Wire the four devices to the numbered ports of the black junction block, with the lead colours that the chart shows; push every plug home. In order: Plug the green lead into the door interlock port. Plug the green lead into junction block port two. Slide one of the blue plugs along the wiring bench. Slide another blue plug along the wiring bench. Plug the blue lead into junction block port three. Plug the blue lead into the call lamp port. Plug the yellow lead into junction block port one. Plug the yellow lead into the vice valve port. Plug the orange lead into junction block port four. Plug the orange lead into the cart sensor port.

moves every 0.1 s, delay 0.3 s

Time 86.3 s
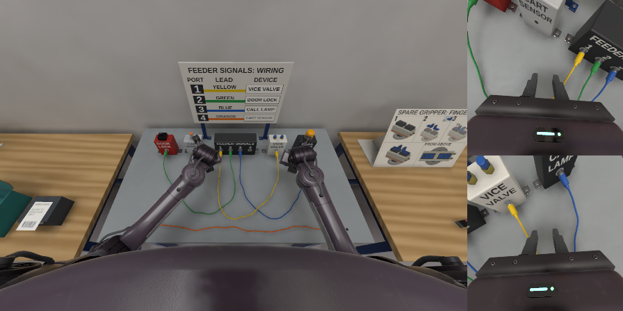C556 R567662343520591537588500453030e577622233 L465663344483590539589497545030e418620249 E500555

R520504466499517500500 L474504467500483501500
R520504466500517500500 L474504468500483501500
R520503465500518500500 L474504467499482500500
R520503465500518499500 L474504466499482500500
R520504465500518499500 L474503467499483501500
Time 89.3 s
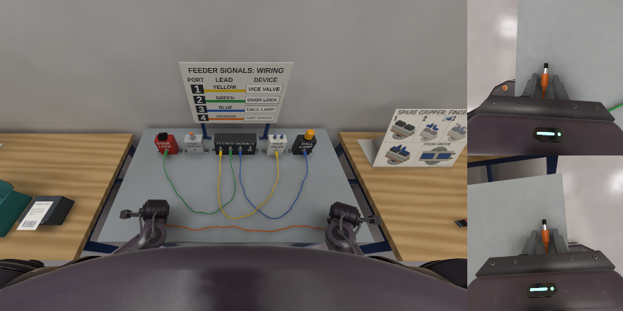C555 R607680282543590499498500400030e583610199 L415680286458591501502500600030e395606218 E500555

hold
hold
hold
R500498499 L500498499
R500490500500499500500 L500491500500502500500
R499480503500497500500 L500482503500503500500
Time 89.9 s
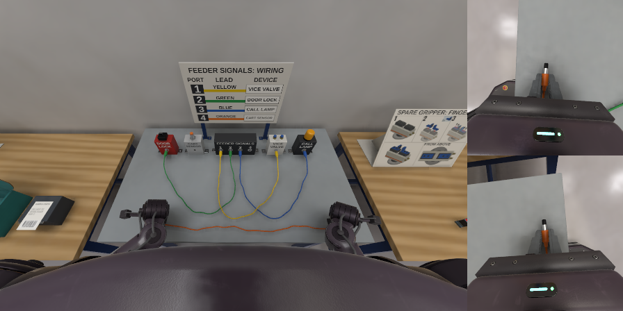C555 R607680282543590499498500400013e583610199 L415680287458591501502500600013e395606218 E500555

R497469512500492500500 L501471511500507500500
R495464523500488500500 L502464520500511500500
R491472536501485500500 L504471531500514500500
R487485545501483500500 L505483540500516500500
R484493549500482500500 L506492544500516500500
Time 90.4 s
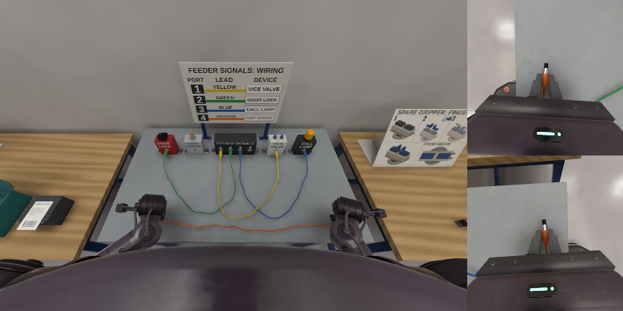C555 R606666291542590505512500401013e590607201 L415666294458591507516500599013e389601222 E500555

R481496549500482501500 L507496544500517500500
R477497546501482501500 L508497542501517500500
R474497542502482501500 L509497539501517500500
R471497538502482500500 L511498535501517500500
R467498536501482500500 L513498533501517500500
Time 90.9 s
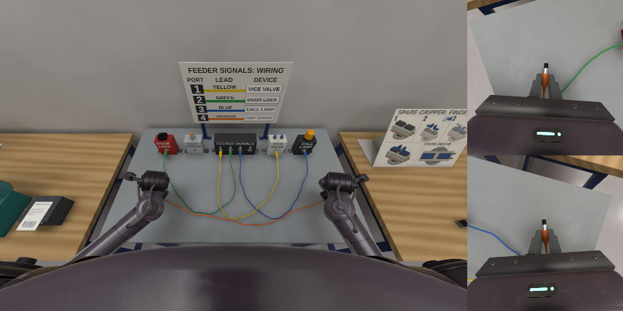C555 R596663314538591518542500409013e589615217 L419663315462591518543501590013e398611229 E500555

R464499534501482501500 L514498531501517500500
R460500531500482501500 L515499529500517500500
R456499527501482501500 L515500525500517500500
R454499524501482501500 L517500522501517500500
R451500520500483501500 L519499519501517499500
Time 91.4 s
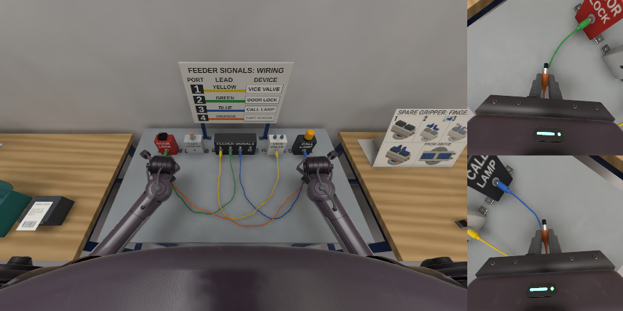C555 R575662336529591531573501431013e583620231 L427662335470591530572501569013e411618235 E500555

R449500517501483501500 L520500517500517499500
R448501514501483501500 L521501515500517500500
R447501511500484501500 L522501512501517500500
R446501509500485501500 L522501510501517500500
R447502508501485501500 L523503508500517500500
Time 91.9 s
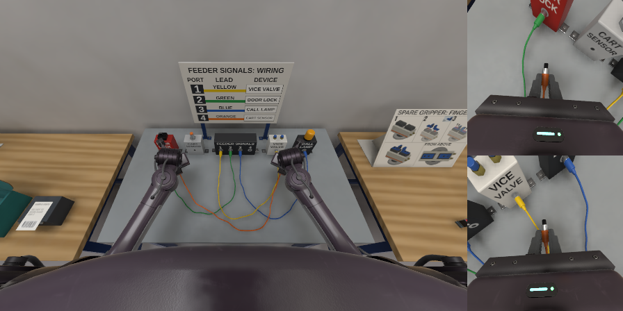C555 R550663346517591539590502456013e576622242 L436663345481591537589501545013e423623238 E500555

R451504511501484501500 L520505511500517500500
R457507515500483500500 L517508516500517500500
R473511522500484500500 L511512522500515500500
R488514527500486501500e479498515 L505514527500513500500
R497511523500491502500 L502509522501508500500
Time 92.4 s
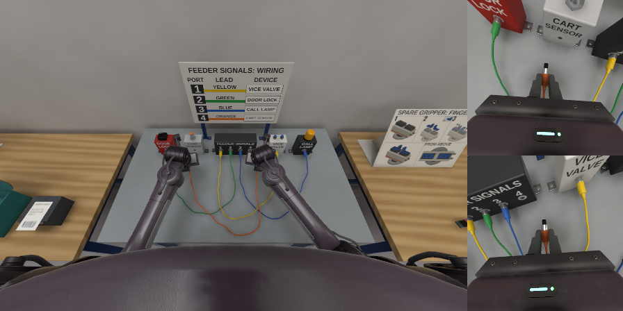C555 R521666354503591542599502488013e566623252 L449667354495591542599501510013e434625241 E500555

R501504515500496501500 L502502514501503499500
R501500506 L501499505
L500498499500500500500
R501498498501500500500
R501499499
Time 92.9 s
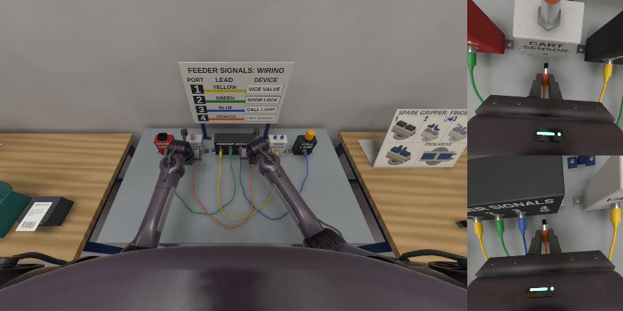C556 R519670363497591542600504500013e558622257 L449670362500591542600500500013e439624248 E500555

hold
hold
hold
L500499499
hold
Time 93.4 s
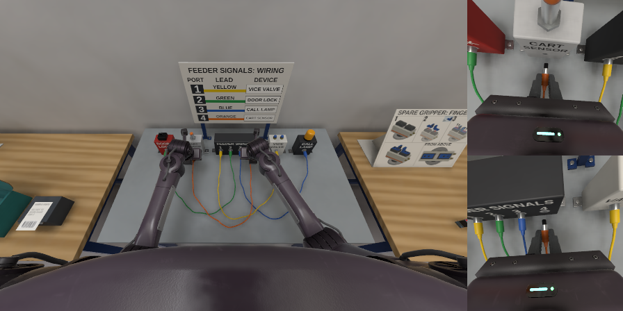C556 R519670363497591542600504500013e559622257 L449670362500591542600500500013e439624248 E500555

hold
R501499501 L499499502
R502499503 L498499504
R502500503 L498499505
R502500503 L499500505
R501499503 L499499504
R500499503 L500499503
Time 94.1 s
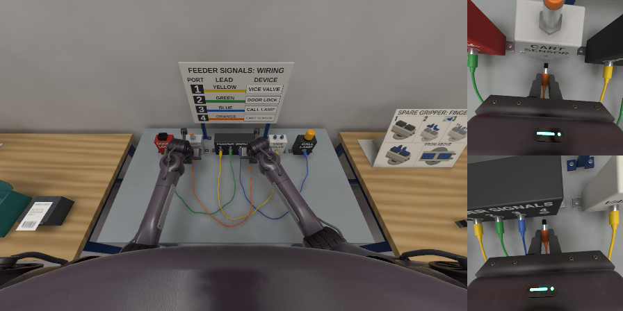C556 R520670364497591542600504500013e558621258 L449670364500591542600500500013e439623250 E500555

R500499503 L500499503
R501498503 L501499503
R501499503 L501498503
R500500503 L500499503
R500499504 L500499504
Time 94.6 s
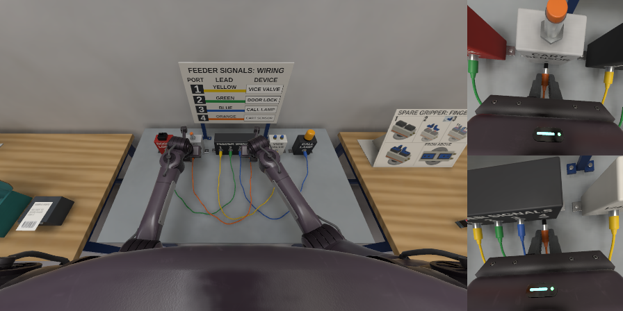C556 R520670366497590542600504500013e558621260 L448670366500591542600500500013e440623253 E500555

R500498506500500500500 L500499506
R500499508 L500499509
R500499510 L500499510
R500499510 L500499511502500500500
R500499511 L500499512
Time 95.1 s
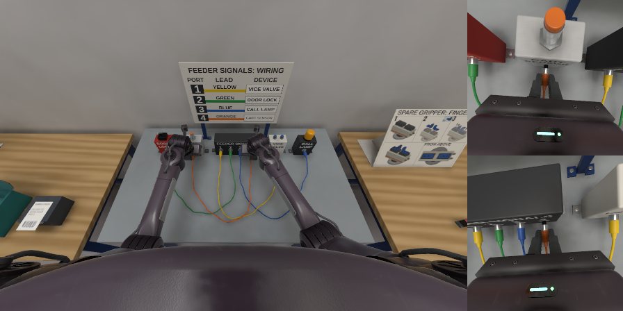C555 R520670369497591541600503500013e556620263 L448670369500591541600500500013e440622257 E500555

R500499511
R500499507 L500499507
R500499503 L500499504
R500498500 L500499501
R500498498 L500499499
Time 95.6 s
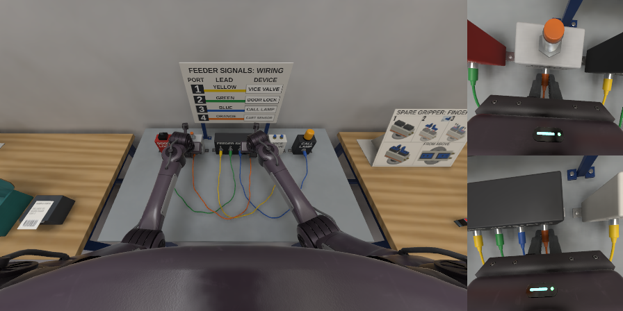C555 R520671372497591541600503500013e555619267 L448670372500591541600500500013e440621260 E500555

R500498496 L500499497
hold
L500499498
R500499498 L500499500
R500499500 L500499501
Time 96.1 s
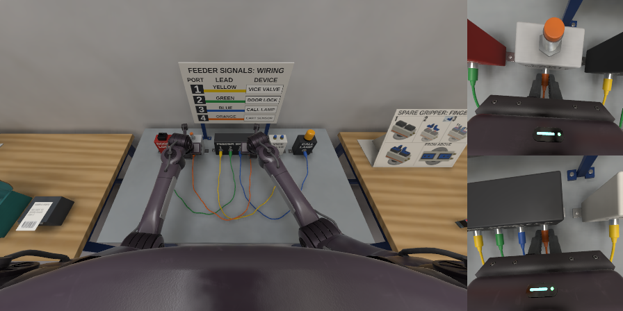C556 R520670369497591542600504500013e556620262 L448670369500591542600500500013e440622255 E500555

hold
L500499501
hold
hold
R500499499500500500517 L500499501500500500517
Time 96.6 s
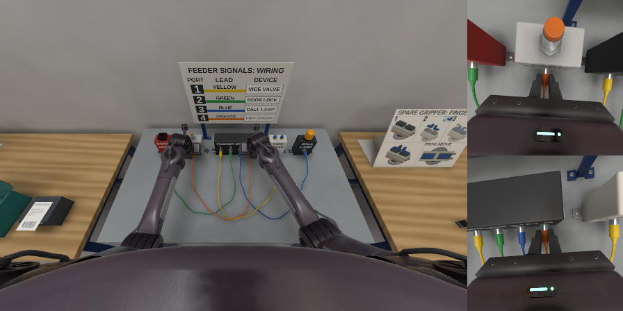C556 R520670370497591542600504500013e556620263 L448670370500591542600500500013e440622256 E500555

hold
hold
hold
hold
R501499499 L500499498
R501495496 L500495495
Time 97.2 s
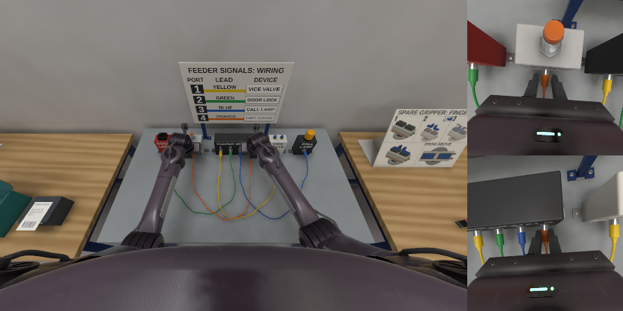C556 R520670370497591542600504500030e556620263 L448670370500591542600500500030e440622256 E500555

R501489492 L500489492
R502482486 L500482486
R503474478 L498473477
R505469470 L495469470
R508470465 L493470465
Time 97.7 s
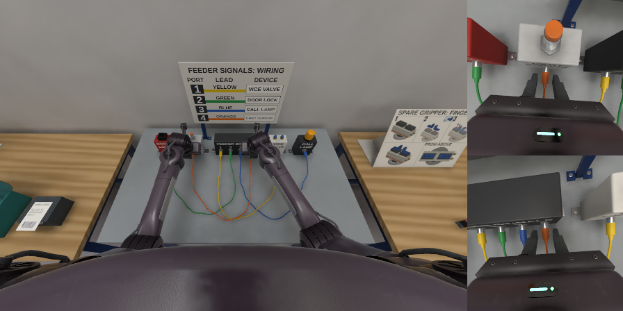C556 R520666367497591542600504500030e557621260 L448666367500591542600500500030e440623253 E500555

R510473464 L491473463
R511476464 L490476464
R509480469 L492481470
R507486478 L494487478
R504493488 L496492487
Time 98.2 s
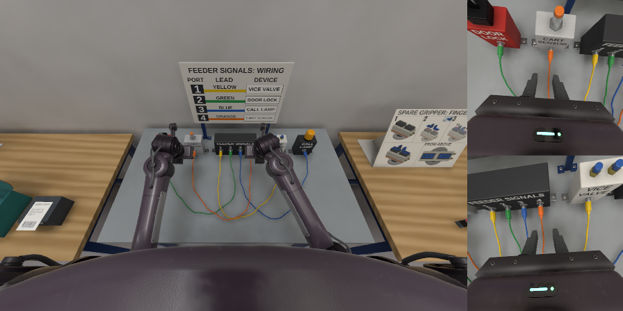C555 R525649347497590543600504500030e562624246 L443649347500590543600500500030e442625238 E500555

R502497495
hold
R500500499
hold
hold
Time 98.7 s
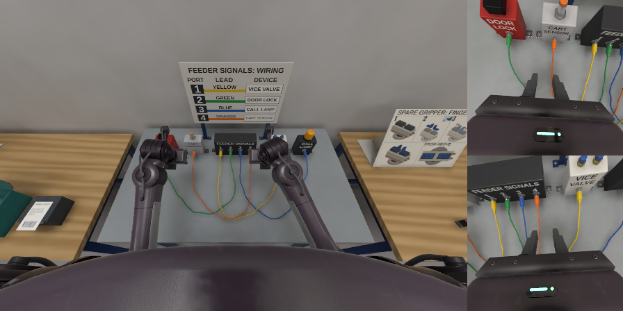C556 R526646343497591542600504500030e564625241 L442647343500591542600500500030e444625233 E500555

hold
L500499498
R501499499
hold
hold
hold
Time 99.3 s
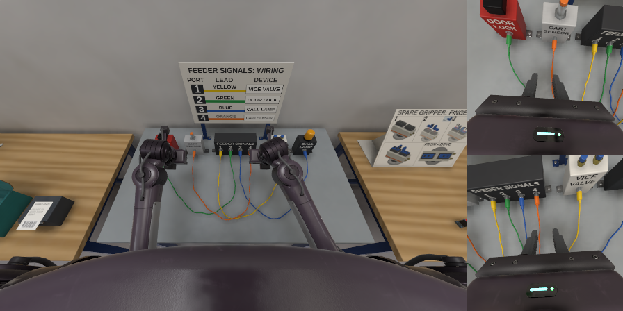C555 R526646343497591542600504500030e564625241 L442646342500591542600500500030e444625233 E500555

hold
hold
hold
hold
hold
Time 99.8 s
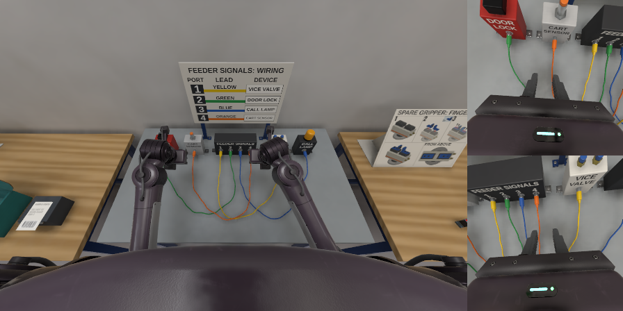C555 R526646343497591542600504500030e564625241 L442646342500591542600500500030e444625233 E500555

hold
hold
hold
hold
hold
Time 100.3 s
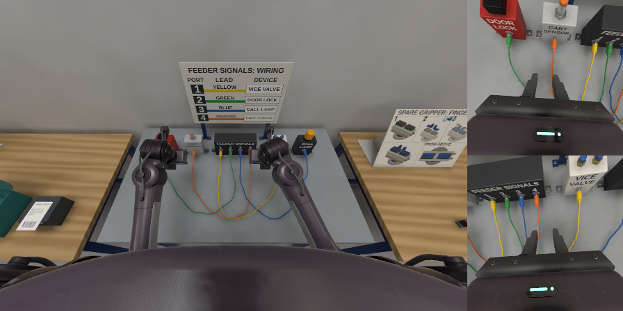C555 R526646343497591542600504500030e564625241 L442647342500591542600500500030e444625233 E500555

done
